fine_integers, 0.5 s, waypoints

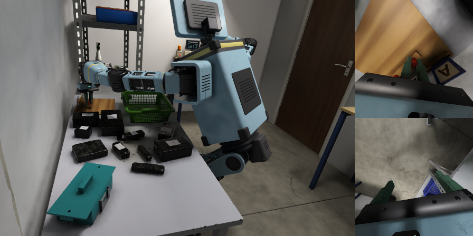R 384 -416 976, 0 0 -100, 0 100 0, 110. L 695 321 794, -1 -1 -100, 18 98 -1, 14. Base. Camera -452 1104 1343, 50 -76 -41, -81 -58 11
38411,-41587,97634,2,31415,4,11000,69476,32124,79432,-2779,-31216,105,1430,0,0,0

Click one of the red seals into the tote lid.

38411,-41585,97632,1,31416,4,11000,69491,32166,81285,-2780,-31217,101,0,-7,-3,-2
